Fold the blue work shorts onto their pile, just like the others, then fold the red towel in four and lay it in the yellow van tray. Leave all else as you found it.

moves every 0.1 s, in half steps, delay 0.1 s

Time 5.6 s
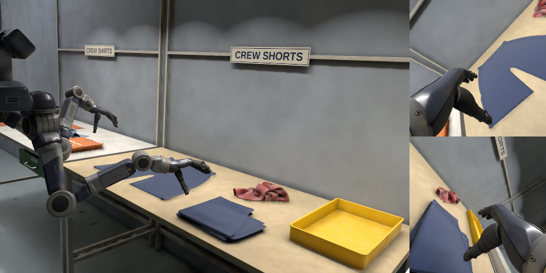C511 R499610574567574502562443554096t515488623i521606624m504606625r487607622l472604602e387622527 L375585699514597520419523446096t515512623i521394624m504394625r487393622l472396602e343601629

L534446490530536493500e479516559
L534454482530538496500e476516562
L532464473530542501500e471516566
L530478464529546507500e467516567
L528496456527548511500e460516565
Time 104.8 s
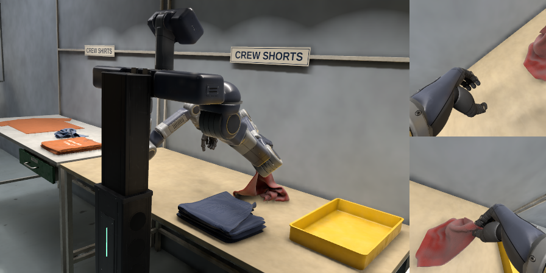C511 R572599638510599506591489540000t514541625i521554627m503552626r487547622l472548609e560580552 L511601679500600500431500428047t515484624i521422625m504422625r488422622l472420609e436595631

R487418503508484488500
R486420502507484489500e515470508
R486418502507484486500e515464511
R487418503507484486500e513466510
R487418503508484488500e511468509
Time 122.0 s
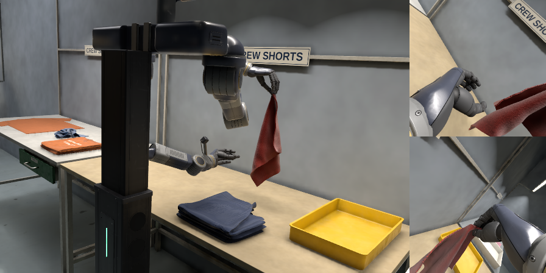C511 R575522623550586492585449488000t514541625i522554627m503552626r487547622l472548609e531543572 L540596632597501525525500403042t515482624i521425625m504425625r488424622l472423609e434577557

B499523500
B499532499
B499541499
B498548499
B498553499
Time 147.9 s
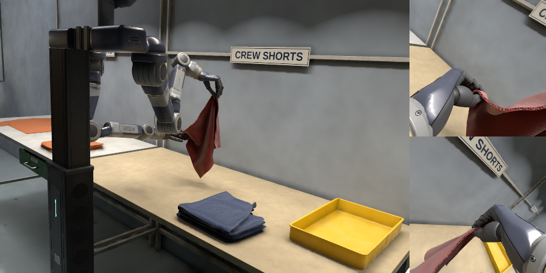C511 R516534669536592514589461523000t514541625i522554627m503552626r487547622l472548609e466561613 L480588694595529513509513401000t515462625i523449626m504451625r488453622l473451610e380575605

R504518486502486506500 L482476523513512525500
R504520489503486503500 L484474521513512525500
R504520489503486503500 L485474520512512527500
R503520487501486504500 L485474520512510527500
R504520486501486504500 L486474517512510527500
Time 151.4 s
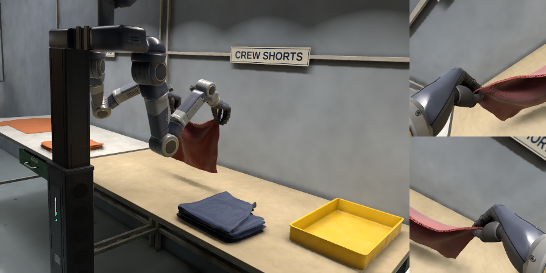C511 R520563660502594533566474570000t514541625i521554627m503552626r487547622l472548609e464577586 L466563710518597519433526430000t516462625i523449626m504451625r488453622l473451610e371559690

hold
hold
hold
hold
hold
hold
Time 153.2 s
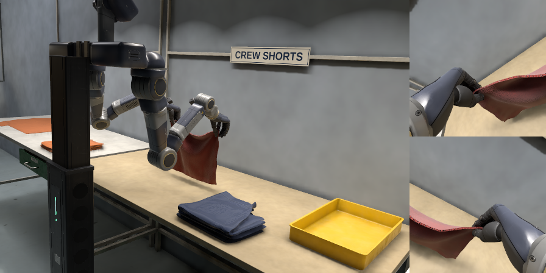C511 R520579660502594533566474570000t514541625i521554627m503552626r487547622l472548609e463591584 L466579711518597519433526430000t516462625i523449626m504451625r488453622l473451610e370573689

R499526498e506536510 L500526497e505532509
Re506522510 Le505518509
L497500497
R499498496
hold
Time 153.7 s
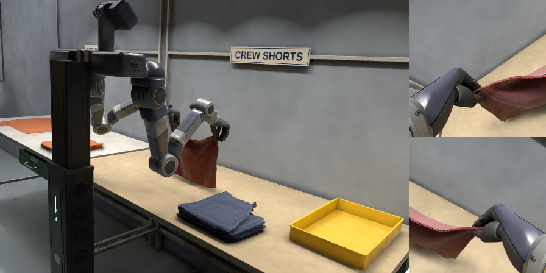C511 R520583660502594533566474570000t514541625i521554627m503552626r487547622l472548609e464598586 L466584711518597519433526430000t516462625i523449626m504451625r488453622l473451610e371579690

hold
hold
hold
hold
hold
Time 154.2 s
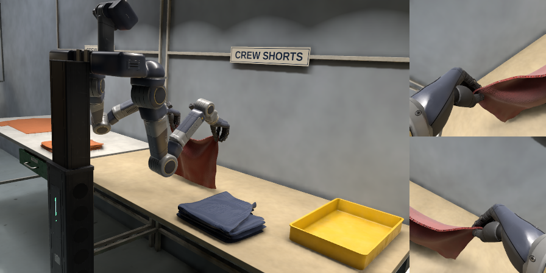C511 R520584660502594533566474570000t514541625i521554627m503552626r487547622l472548609e464598586 L466584710518597519433526430000t516462625i523449626m504451625r488453622l473451610e371579690

hold
hold
hold
R500500500 L500500500
R505504503498500501500 L504502505498500501500
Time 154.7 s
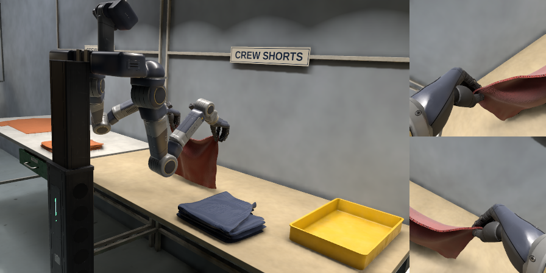C511 R520584660502594533566474570000t514541625i521554627m503552626r487547622l472548609e464598586 L466584710518597519433526430000t516462625i523449626m504451625r488453622l473451610e371579690

R512508508 L509506514
R521514516497500503500 L515514521497500503500
R526520522497500503500 L519520526495500504500
R526522522497500503500 L523520528497500503500
R526522522497500503500 L523522525497500503500
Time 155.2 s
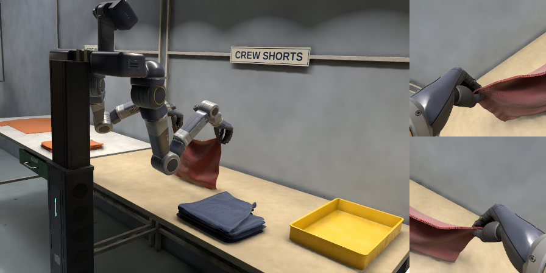C511 R525588664500595530567477571000t514541625i521554627m503552626r487547622l472548609e466596589 L470588716515598516433522429000t516462625i523449626m504451625r488453622l473451610e373578691

R525524524498500504500 L523522525497500503500
R523524525498500504500 L523522525e517488512
R524524522497500503500 L522524523500500503500
R524524522 L522524523498500504500
R522526523498500501500 L523524525497500503500
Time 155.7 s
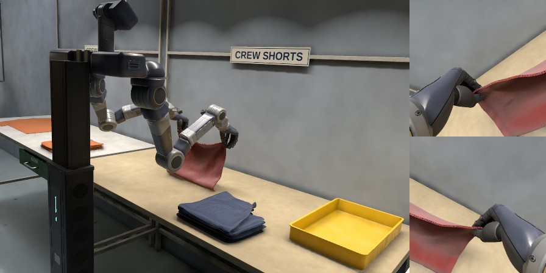C511 R532595671497596527567482572000t514541625i521554627m503552626r487547622l472548609e469594593 L477595723512598513432518429000t516462625i523449626m504451625r488453622l473451610e377576694

R522524523497502503500 L522526523497500503500
R522526523497502503500 L522526520
R522526523498500501500 L524526522498500501500
R522528520498500501500 L522526523498500501500
R522528520498500501500 L521528522498500501500
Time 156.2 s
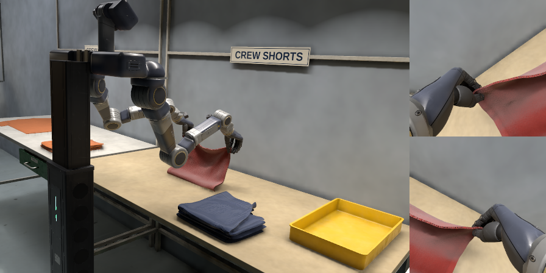C511 R538602678495597525568485572000t514541625i521554627m503552626r487547622l472548609e473591597 L483602730510599511432514428000t516462625i523449626m504451625r488453622l473451610e383574695

R522528520 L519528520
R519528520 L519528520
R518530519 L519528520e521490503
R519530520 L519530520e523488502
R519530520 L518532519
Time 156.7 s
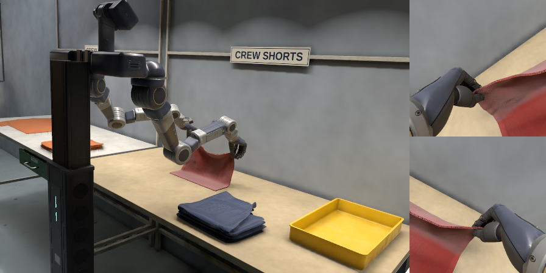C511 R544611684494597524568486572000t514541625i521554627m503552626r487547622l472548609e476588600 L489611736509599510432514428000t516462625i523449626m504451625r488453622l473451610e389572695

R517530517 L517530517
R513524513 L514524514
R509516508 L509516508
R505506503 L503506503
R499502498
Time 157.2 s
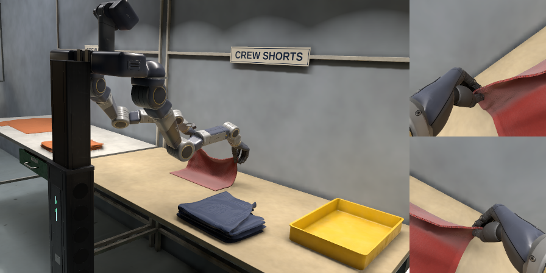C511 R548618688494597524568486572000t514541625i521554627m503552626r487547622l472548609e479585602 L493618741509599510432514428000t516462625i523449626m504451625r488453622l473451610e394571694

hold
hold
R499498498
hold
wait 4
Re518498490
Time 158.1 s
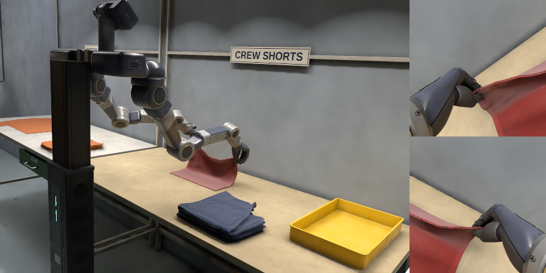C511 R548618688494597524568486572000t514541625i521554627m503552626r487547622l472548609e479585602 L493618741510599510432514428000t516462625i523449626m504451625r488453622l473451610e394571694

R499498498e529500478
Re530498477
Re527496480
Re529494481
Re529494481
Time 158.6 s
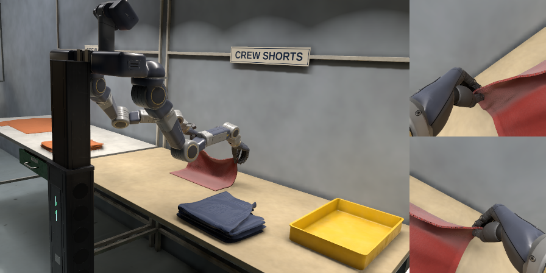C511 R548618688495597524568486572000t514541625i521554627m503552626r487547622l472548609e485585597 L493618741510599510432514428000t516462625i523449626m504451625r488453622l473451610e394571694

Re529492481
Re527492483
R494500492500500497500 L496500495503500497500
R488502489502500493500 L491502492505500496500
R479506484504500489500 L484508487508500494500
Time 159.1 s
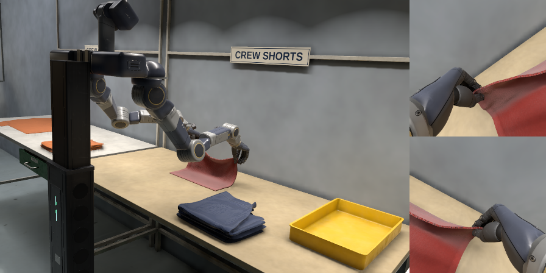C511 R548618688495597524568485572000t514541625i521554627m503552626r487547622l472548609e490585591 L493618741510599511432515428000t516462625i523449626m504451625r488453622l473451610e393572694

R475508479505502488500 L480512483509500492500
R472512476505502488500 L478514480509500492500
R475514476505500488500 L481514480508500491500
R478518477505500488500 L481516480508500491500
R479518475508500488500 L479520478511500491500
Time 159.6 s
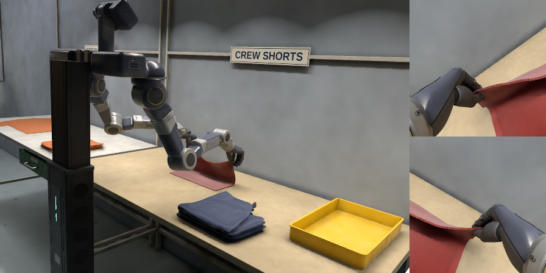C511 R542621683506596529567475570000t514541625i521554627m503552626r487547622l472548609e482593584 L489621737517597518434525430000t516462625i523449626m504451625r488453622l473451610e385580689

R478520477509500489500 L479520478511500491500e470530468
R479520478511500491500 L481520477509500489500e472528466
R481522480511500491500 L481520477509500489500
R481522480509500492500 L481524477509500492500
R481522480509500492500 L479522478509500492500
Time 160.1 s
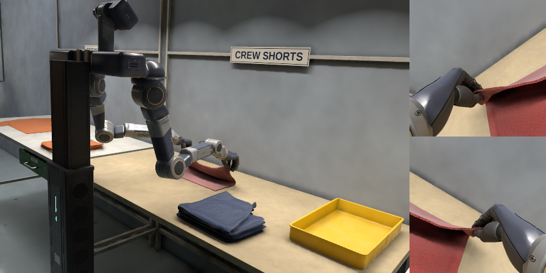C511 R537627678515592537564462567000t514541625i521554627m503552626r487547622l472548609e471598575 L484627731526593527436538433000t516462625i523448626m504451625r488453622l473451610e377589679

R482522479508500491500 L479522478509500492500
R479524478508500491500 L481522480509500492500
R479522478509500492500 L481522480509500492500
R482522479509500492500 L481522480508500491500
R482522479509500492500 L481524480508500491500
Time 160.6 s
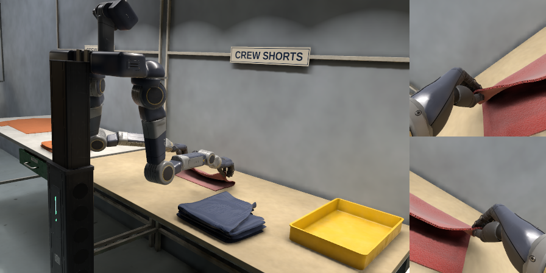C511 R532633673522587544560452564000t514541625i521554627m503552626r487547622l472548609e462601568 L479633726533588535439548436000t516462625i523448626m504451625r488453622l473451610e372597665

R481524480509500492500 L481524480509500492500
R482524481508500491500 L481522480509500492500
R482524481508500491500 L482522481509500492500
R483524480508502494500 L482522481509500492500
R486518483506500495500 L483520483508500494500
